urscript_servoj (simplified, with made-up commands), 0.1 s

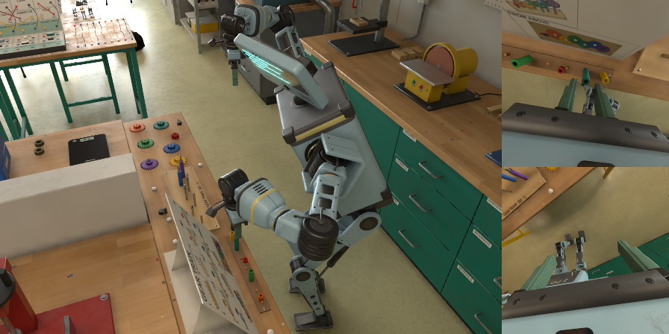R joints 12 135 54 110 -39 98 -129, 355 -246 362, 0 0 -100, 0 -100 0, 110. L joints 137 79 -103 130 -84 92 -111, 371 355 97, 0 0 -100, 31 -95 0, 30. Torso joints 397. Base. Camera 357 1337 1131, -3 -79 -62, -100 5 -1
right: servoj([0.2018, 2.3582, 0.9367, 1.9139, -0.6811, 1.7027, -2.2443])
right: rq_move(0)
left: servoj([2.3852, 1.3812, -1.8032, 2.2702, -1.4599, 1.6058, -1.9417])
left: rq_move(186)
set_torso([0.397])
set_base([0.000, 0.000, 0.0000])

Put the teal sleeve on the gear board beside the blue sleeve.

right: servoj([0.2015, 2.3590, 0.9368, 1.9136, -0.6810, 1.7025, -2.2442])
left: servoj([2.3668, 1.3822, -1.8113, 2.2725, -1.4797, 1.5889, -1.9410])
set_base([0.000, 0.000, 0.0001])
